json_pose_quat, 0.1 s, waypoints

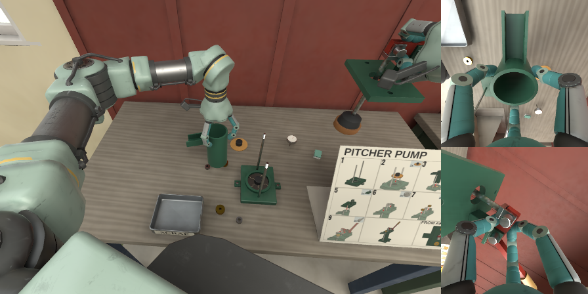R 609 -93 516, 92 32 -24, 22 8 97, 13, tips 0 -33 148, 3 -2 143, -7 -2 142. L 541 264 173, -1 -1 -100, 61 79 -1, 64, tips 0 40 146, 35 -20 146, -34 -20 146. Base. Head 26 48. Camera 104 35 672, 60 29 -75, 44 -90 0
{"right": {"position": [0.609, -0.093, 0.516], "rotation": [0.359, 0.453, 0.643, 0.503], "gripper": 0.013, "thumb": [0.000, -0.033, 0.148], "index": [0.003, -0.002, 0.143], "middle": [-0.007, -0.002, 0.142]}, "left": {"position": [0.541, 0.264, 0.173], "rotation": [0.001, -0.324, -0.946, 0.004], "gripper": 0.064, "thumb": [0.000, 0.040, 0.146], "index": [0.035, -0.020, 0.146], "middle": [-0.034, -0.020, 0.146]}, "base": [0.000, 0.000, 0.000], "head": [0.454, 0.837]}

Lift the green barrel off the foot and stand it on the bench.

{"right": {"position": [0.606, -0.093, 0.521], "rotation": [0.361, 0.452, 0.642, 0.503], "gripper": 0.026, "thumb": [0.000, 0.005, 0.128], "index": [-0.027, -0.015, 0.113], "middle": [0.024, -0.013, 0.115]}, "left": {"position": [0.570, 0.344, 0.154], "rotation": [-0.001, -0.328, -0.945, 0.003], "gripper": 0.050, "thumb": [0.000, 0.009, 0.135], "index": [-0.003, 0.002, 0.127], "middle": [0.003, 0.001, 0.128]}, "base": [0.000, 0.000, 0.001], "head": [0.460, 0.836]}
